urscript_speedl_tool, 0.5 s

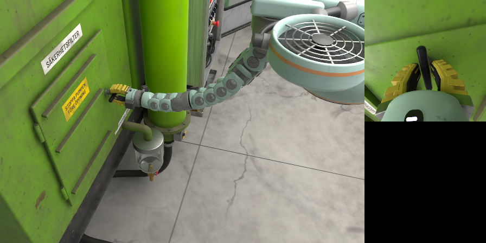R -273 902 1081, -97 0 26, 0 100 0, 22. Camera 2133, 1 70 71, 100 -1 0

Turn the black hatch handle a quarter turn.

speedl(in_tool([0.000, 0.000, 0.000, 0.00, 0.00, 0.00]), a=5)
rq_move(247)
